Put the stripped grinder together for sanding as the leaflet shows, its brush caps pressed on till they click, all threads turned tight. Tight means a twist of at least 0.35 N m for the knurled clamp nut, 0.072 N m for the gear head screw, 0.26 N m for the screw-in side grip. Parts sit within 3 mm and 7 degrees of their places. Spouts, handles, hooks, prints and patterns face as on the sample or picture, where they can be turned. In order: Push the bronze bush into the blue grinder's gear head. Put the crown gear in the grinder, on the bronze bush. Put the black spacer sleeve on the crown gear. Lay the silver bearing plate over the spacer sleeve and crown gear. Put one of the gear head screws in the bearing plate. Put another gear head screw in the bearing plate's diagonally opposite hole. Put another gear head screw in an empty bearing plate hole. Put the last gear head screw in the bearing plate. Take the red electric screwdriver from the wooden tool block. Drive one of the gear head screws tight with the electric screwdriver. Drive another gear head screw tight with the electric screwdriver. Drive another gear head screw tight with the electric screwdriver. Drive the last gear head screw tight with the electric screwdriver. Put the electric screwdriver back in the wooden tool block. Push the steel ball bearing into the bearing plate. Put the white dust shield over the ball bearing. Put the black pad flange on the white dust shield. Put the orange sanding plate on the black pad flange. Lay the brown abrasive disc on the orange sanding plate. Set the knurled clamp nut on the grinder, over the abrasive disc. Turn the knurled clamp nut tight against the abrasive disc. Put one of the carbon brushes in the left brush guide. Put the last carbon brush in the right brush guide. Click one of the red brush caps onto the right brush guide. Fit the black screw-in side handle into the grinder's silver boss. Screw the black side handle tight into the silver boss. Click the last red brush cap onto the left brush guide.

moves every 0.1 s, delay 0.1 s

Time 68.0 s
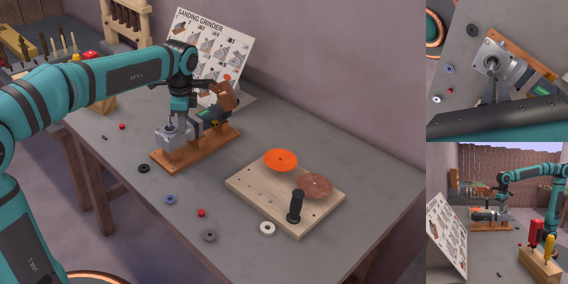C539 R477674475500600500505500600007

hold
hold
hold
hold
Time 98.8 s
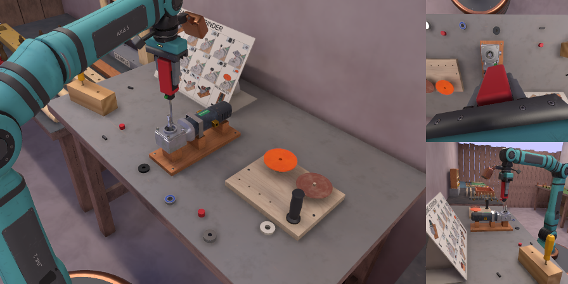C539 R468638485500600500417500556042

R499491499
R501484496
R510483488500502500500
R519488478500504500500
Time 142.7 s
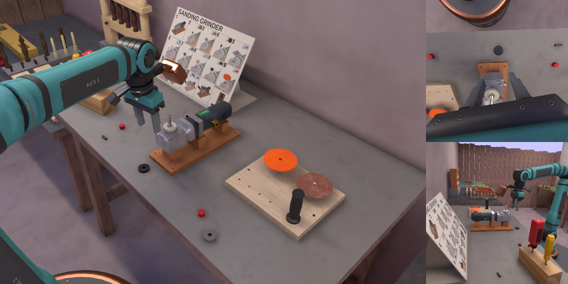C539 R452670467504600505418501557052

R483562490497479503500
R490555493497482502500
R494545496498486502500
R497528498498491501500
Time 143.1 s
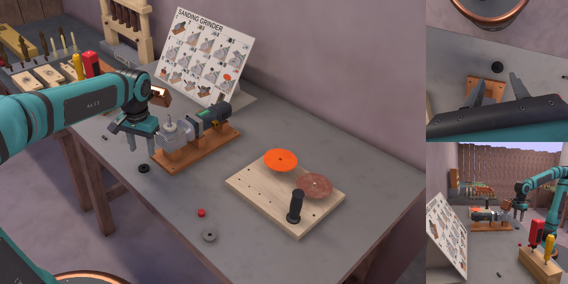C539 R446691464501600501406500535052

R498514499
hold
hold
hold
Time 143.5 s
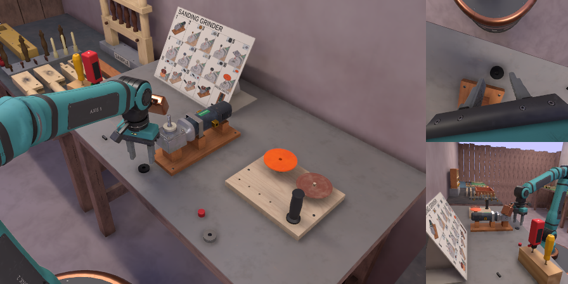C539 R446695464500600500405500531052

R500510500
R500520500
R500527500
R499525500
R499517499
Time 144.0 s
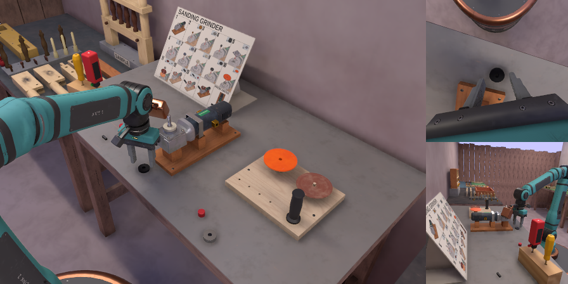C539 R446701464500600500405500531052

hold
R500503499
hold
hold
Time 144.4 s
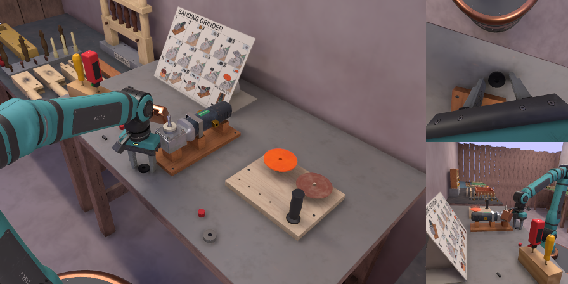C539 R446704464500600500405500531052

hold
R499500500500500500473
hold
hold
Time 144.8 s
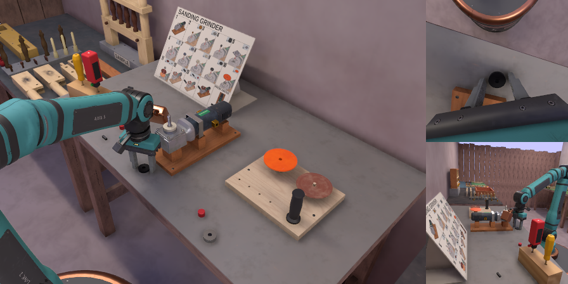C539 R446704464500600500405500531038

hold
R500493499
R500481499
R500465500
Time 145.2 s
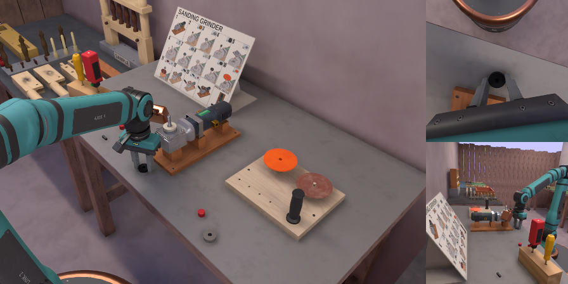C539 R446703464500600500405500531035

R499451500501501500500
R500441500500504500500
R501436501500510500500
R504435502500516500500
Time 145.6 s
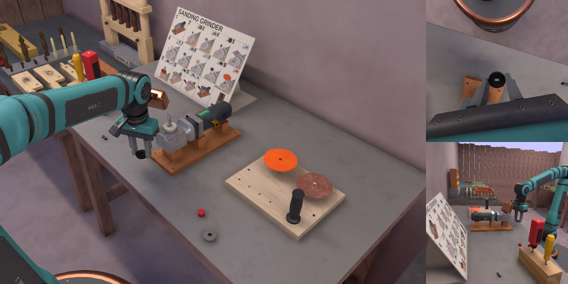C539 R446684464500600500406500535035

R508435504500519500500
R514438507500520500500
R522442511500519500500
R531454516500519500500
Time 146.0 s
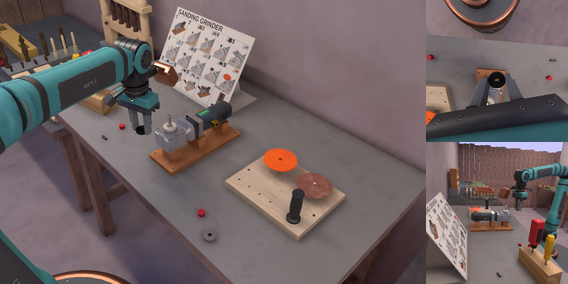C539 R449665466500600501415500553035

R539470521500519500500
R542488523499517500500
R538503521499514500500
R528508515500510499500
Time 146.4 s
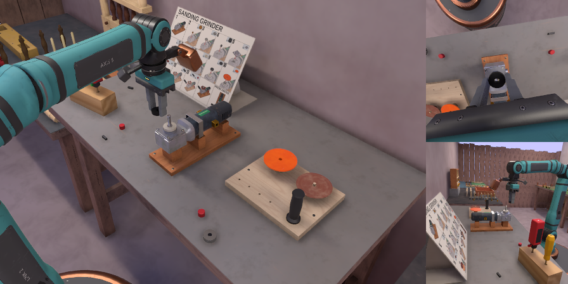C539 R462656472499600500428499569035

R515507507500506499500
R505503502
hold
hold
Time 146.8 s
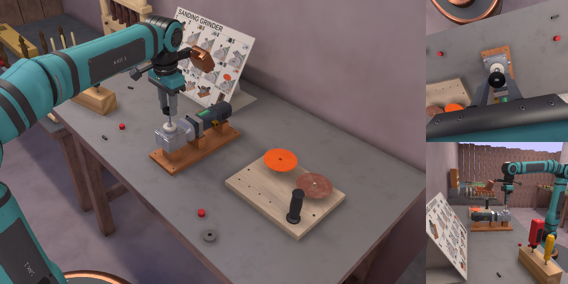C539 R467658475500600500433500574035

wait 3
R499499499
hold
hold
R499505499
R499510499
R499513499
R499514499
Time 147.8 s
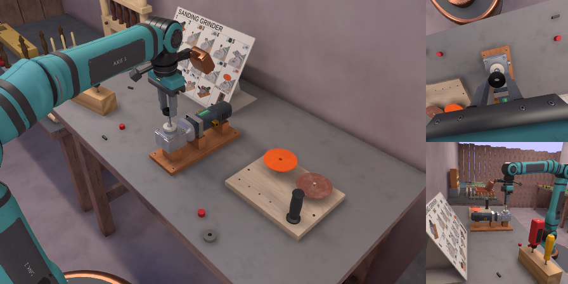C539 R467659475500600500433500574035

R499519499
R499524499
R499523499
R499517499
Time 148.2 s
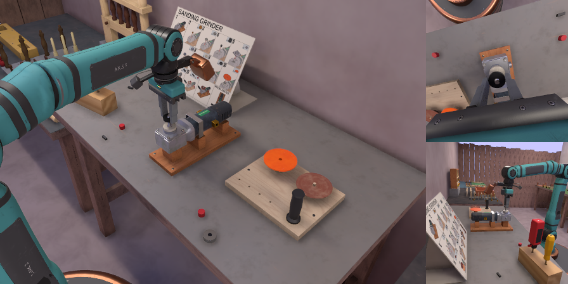C539 R467665475500600500433500574035

R499510499
hold
hold
hold
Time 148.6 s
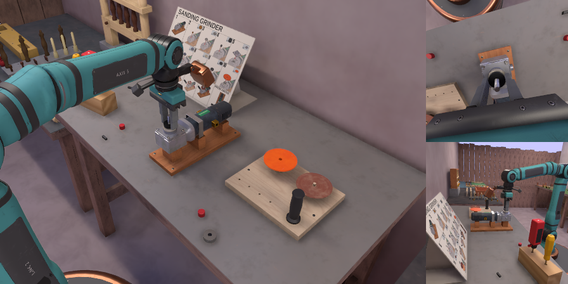C539 R467670475500600500433500574035

R499500499500500500515
hold
hold
hold
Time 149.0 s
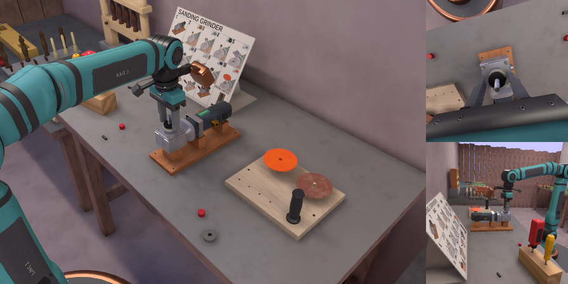C539 R467670475500600500433500574050

R499500500
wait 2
R499487499
R500475499
R503468498
R509469497
